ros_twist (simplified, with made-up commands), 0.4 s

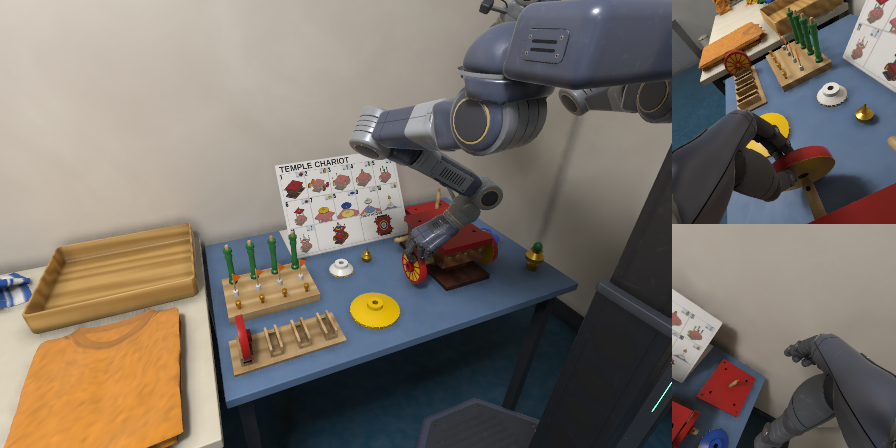R 544 -143 476, 0 0 -100, 100 0 0, 96, tips 15 -12 123, 21 106 124, 4 106 125, -13 107 122, -28 104 102. L 339 138 68, 26 3 -97, 0 -100 -3, 10, tips 14 -34 124, 23 -59 125, 6 -59 125, -11 -43 56, -22 -42 51. Base. Camera -338 618 625, 82 -30 -49, -35 -94 -2

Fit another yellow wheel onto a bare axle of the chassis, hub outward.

right_twist: {linear: {x: 0.000, y: 0.000, z: 0.000}, angular: {x: 0.00, y: 0.00, z: 0.00}}
right_gripper: {position: 0.096}
right_thumb: {thumb_x: 0.000, thumb_y: 0.000, thumb_z: 0.000}
right_index: {index_x: 0.000, index_y: 0.000, index_z: 0.000}
right_middle: {middle_x: 0.000, middle_y: 0.000, middle_z: 0.000}
right_ring: {ring_x: 0.000, ring_y: 0.000, ring_z: 0.000}
right_little: {little_x: 0.000, little_y: 0.000, little_z: 0.000}
left_twist: {linear: {x: 0.000, y: -0.043, z: 0.000}, angular: {x: 0.01, y: 0.01, z: -0.02}}
left_gripper: {position: 0.000}
left_thumb: {thumb_x: 0.000, thumb_y: 0.000, thumb_z: 0.000}
left_index: {index_x: 0.000, index_y: 0.000, index_z: 0.000}
left_middle: {middle_x: 0.000, middle_y: 0.000, middle_z: 0.000}
left_ring: {ring_x: 0.000, ring_y: 0.000, ring_z: 0.000}
left_little: {little_x: 0.000, little_y: 0.000, little_z: 0.000}
cmd_vel: {linear: {x: 0.000, y: 0.000}, angular: {z: 0.000}}
